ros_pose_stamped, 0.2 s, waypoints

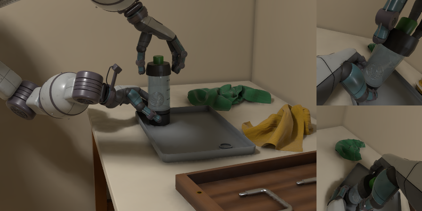R 759 -192 183, -1 -1 -100, 99 -14 -1, 87, tips 21 4 153, 30 112 154, 6 112 154. L 752 -192 36, 71 -41 -58, -50 -87 0, 62, tips 21 -15 153, 30 -98 154, 5 -98 154. Camera 136 -1519 498, 41 87 -29, 91 -42 0
right_pose: {position: {x: 0.7588, y: -0.1915, z: 0.1832}, orientation: {x: 0.754, y: 0.656, z: -0.009, w: 0.001}}
right_gripper: {position: 0.0871}
right_thumb: {thumb_x: 0.0210, thumb_y: 0.0041, thumb_z: 0.1531}
right_index: {index_x: 0.0297, index_y: 0.1116, index_z: 0.1544}
right_middle: {middle_x: 0.0056, middle_y: 0.1117, middle_z: 0.1544}
left_pose: {position: {x: 0.7523, y: -0.1918, z: 0.0358}, orientation: {x: 0.858, y: -0.229, z: 0.445, w: 0.118}}
left_gripper: {position: 0.0622}
left_thumb: {thumb_x: 0.0215, thumb_y: -0.0154, thumb_z: 0.1534}
left_index: {index_x: 0.0296, index_y: -0.0977, index_z: 0.1544}
left_middle: {middle_x: 0.0054, middle_y: -0.0982, middle_z: 0.1544}

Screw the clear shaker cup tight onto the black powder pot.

right_pose: {position: {x: 0.7577, y: -0.1915, z: 0.1832}, orientation: {x: 0.626, y: 0.780, z: -0.003, w: 0.000}}
right_gripper: {position: 0.0864}
right_index: {index_x: 0.0297, index_y: 0.1120, index_z: 0.1544}
left_pose: {position: {x: 0.7523, y: -0.1915, z: 0.0366}, orientation: {x: 0.858, y: -0.228, z: 0.445, w: 0.118}}
left_gripper: {position: 0.0477}
left_thumb: {thumb_x: 0.0243, thumb_y: -0.0518, thumb_z: 0.1463}
left_index: {index_x: 0.0299, index_y: -0.0761, index_z: 0.1506}
left_middle: {middle_x: 0.0066, middle_y: -0.0836, middle_z: 0.1517}
